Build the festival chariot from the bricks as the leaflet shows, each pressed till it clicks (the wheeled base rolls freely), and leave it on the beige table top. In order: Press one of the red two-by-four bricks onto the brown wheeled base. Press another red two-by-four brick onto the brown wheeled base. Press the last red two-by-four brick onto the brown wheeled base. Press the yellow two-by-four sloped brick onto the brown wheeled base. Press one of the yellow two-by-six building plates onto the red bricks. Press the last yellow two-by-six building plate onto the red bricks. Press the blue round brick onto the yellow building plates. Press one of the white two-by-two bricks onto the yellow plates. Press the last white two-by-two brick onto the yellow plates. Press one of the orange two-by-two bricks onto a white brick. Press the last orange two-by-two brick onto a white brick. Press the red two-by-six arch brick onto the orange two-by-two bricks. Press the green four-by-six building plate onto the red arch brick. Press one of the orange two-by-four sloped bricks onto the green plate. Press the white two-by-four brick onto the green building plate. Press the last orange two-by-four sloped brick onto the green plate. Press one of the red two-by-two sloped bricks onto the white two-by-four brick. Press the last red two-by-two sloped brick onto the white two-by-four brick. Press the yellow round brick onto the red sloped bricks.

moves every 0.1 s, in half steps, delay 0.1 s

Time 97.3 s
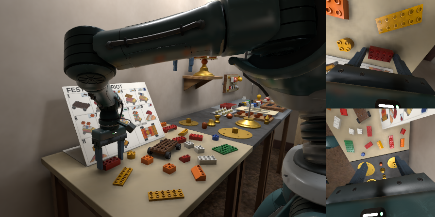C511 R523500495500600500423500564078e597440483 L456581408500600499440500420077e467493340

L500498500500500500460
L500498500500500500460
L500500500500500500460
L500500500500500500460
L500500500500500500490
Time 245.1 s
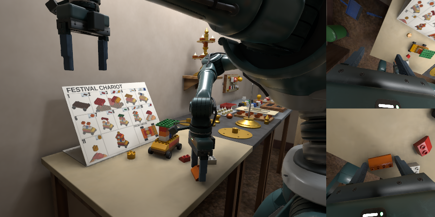C511 R529580396500600500489500599077e552493460 L454500370500600500547500588088e471467300

R502500500500500500460
R500500500500500500460
R500500500500500500460
R500500500500500500460
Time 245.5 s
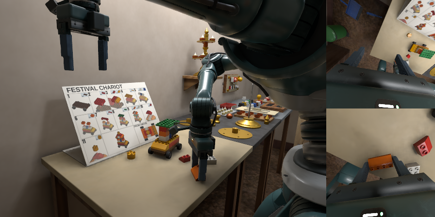C511 R529580396500600500489500599063e552493460 L454500370500600500547500588088e471467300

R500500500500500500490
R500500500500500500490
R500500500500500500490
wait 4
R500474500
R498444502500498500500e499462510
R490416513500488500500e501434518
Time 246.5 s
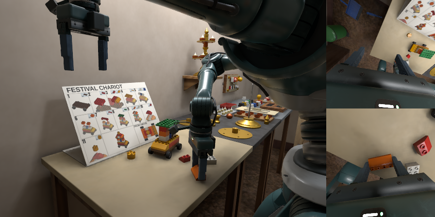C511 R529578396500600500489500599062e552492460 L454500370500600500547500588088e471467300

R482398528500472500500e510426526
R465402550500452500500
R449418572500436500500
R437434588500428500500
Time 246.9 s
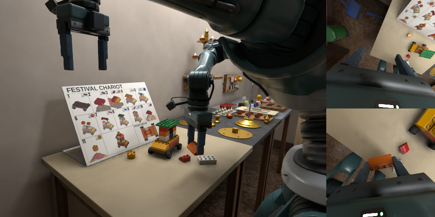C511 R525558402500600500469500595062e554478466 L454500370500600501547499588088e471467300

R434444596500428500500
R432450597500430500500
R432454595502436502500
R442476583502456502500
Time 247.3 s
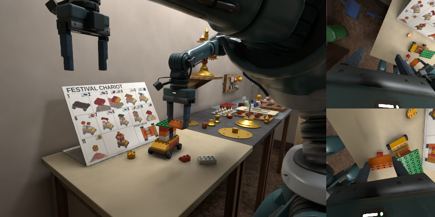C511 R511545422501600500425501567062e562471473 L454500370500600501547500588088e471467299

R454498566500476500500
R474518539500490500500
R490524513
R500520500
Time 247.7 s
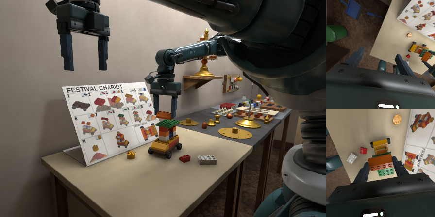C511 R502543436501600500413501549062e563472475 L454500370500600500547500588088e471467299

R500512498
hold
hold
hold
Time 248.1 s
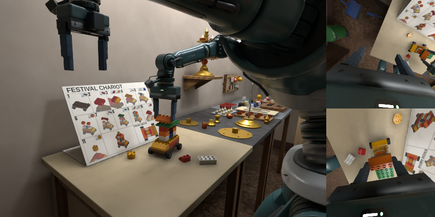C511 R501546436500600500413500549062e563473475 L454500370500600501547500588088e471467299

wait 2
R501502504
R503502508500498500500
R503504508
R501504504
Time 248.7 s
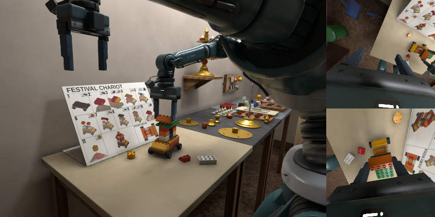C511 R502546437500600500412500548062e563473475 L454500370500600501547500588088e471467300

R500508500
R500510500
R500510500
R500508500
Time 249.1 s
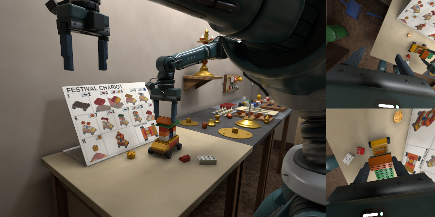C511 R502548437500600500412500548062e564474475 L454500370500600501547500588088e471467300

hold
R500506500
hold
hold
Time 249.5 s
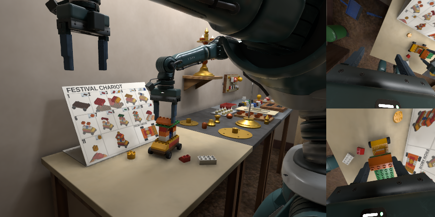C511 R502548437500600500412500548062e563475475 L454500370500600501547500588088e471467300

hold
R500502500
R500500500
R500498500
R500496502
hold
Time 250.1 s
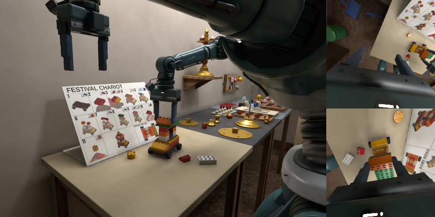C511 R502548437500600500412500548062e563475475 L454500370500600500547500588088e471467299

R498498500
R498500500
R500502500
R500506500
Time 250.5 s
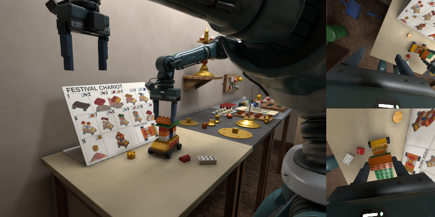C511 R502548438500600500412500548062e563474475 L454500370500600501547500588088e471467300

R500506500
R500504500
R500504500
hold
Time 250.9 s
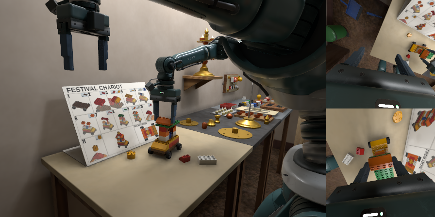C511 R502548438500600500412500548062e563475475 L454500370500600501547500588088e471467300

hold
hold
R500514500
R500522500
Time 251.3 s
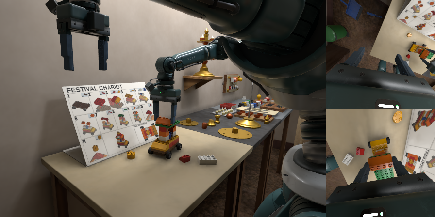C511 R502549438500600500412500548062e563475475 L454500370500600501547500588088e471467300

R502526502
R502532502
R502532502
R504536503
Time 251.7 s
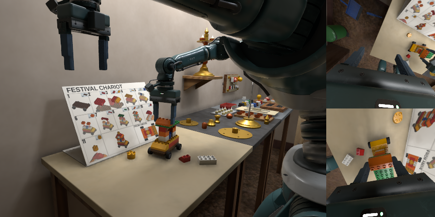C511 R501549437500600500412500548062e563476475 L454499370500600501547500588088e471467299

R503538505
hold
hold
hold
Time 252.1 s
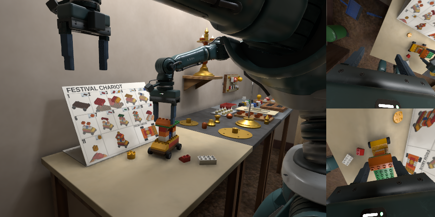C511 R501549437501600500412501548062e563476475 L454500370500600501547500588088e471467299

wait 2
R502522502
R502508502
R502504502
R502502502500500502513
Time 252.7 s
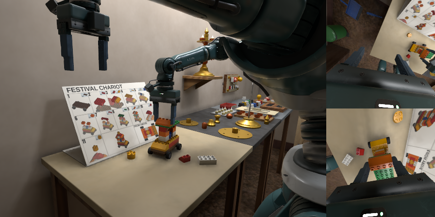C511 R501549437501600500412501548062e563476475 L454500370500600501547500588088e471467299

hold
hold
R500500500500500500500
R500494500
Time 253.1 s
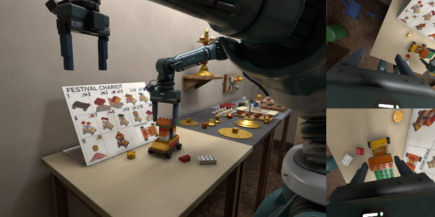C511 R502550438500600500412500548075e563476475 L454500370500600501547500588088e471467300

R502474498
R511452493500498500500
R548450476500490500500
R589464458500478500503e537466525
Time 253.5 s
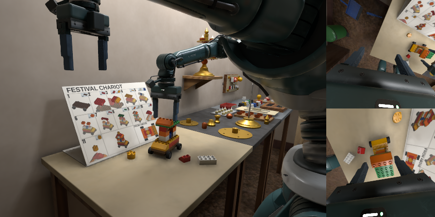C511 R503544437500600500412500548075e564472476 L454500370500600500547500588088e471467300

R612484449500466500500e537472523
R619502444500458498500
R615526446498454498500
R604552450498454498500
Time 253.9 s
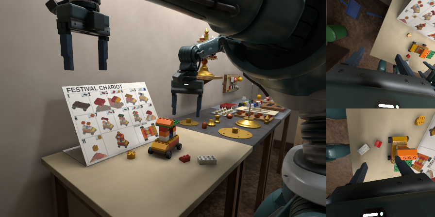C511 R521539428499600501405499531078e572467481 L454500370500600500547500588088e471467300

R576584464498458500500
R543604480498464500500
R520598491498478498500e483556492 Le500498500
R507576497500492500500
